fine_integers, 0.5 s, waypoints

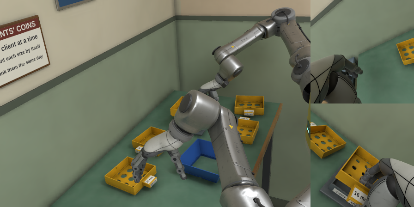R 461 -428 105, 0 -1 -100, 94 -34 0, 32, tips 14 26 134, 26 74 135, 8 75 135, -11 47 60. L 581 215 240, 0 0 -100, -100 0 0, 104, tips 9 10 133, 25 -112 135, 6 -113 135, -11 -113 131. Base. Camera 438 927 807, 17 -88 -44, -98 -14 -10
46146,-42829,10526,25624,18057,-28,3244,1449,2562,13389,2616,7402,13525,807,7451,13512,-1089,4691,6040,58057,21487,24021,22209,-22212,-31,10370,877,992,13309,2491,-11246,13485,647,-11257,13531,-1139,-11328,13127,0,0,0

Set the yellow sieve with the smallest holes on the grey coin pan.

46132,-43062,8337,25072,17281,-118,1762,1856,6640,11754,2306,5176,12773,616,5285,12607,-1088,4699,6043,58105,21447,24041,22208,-22210,-25,10370,877,992,13309,2492,-11246,13485,647,-11257,13531,-1139,-11328,13127,3,-5,9
